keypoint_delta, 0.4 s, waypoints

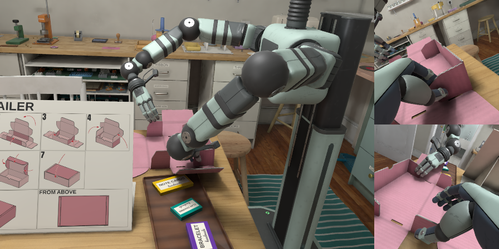R -88 443 1040, 51 86 -7, 10 -14 -99, 55, tips 13 5 105, 18 70 105, 4 74 105, -11 74 102. L 66 499 845, 42 84 33, 25 24 -94, 0, tips 12 -34 104, 18 -45 106, 4 -46 105, -11 -44 101. Base. Camera 1271, 2 41 91, 100 -6 0

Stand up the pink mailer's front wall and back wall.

R507530499503497488500502514t500506500i500492500m500492500r500492500 L502501499499502499499502499t497488495i499510497m500504499r500500500 B500500500
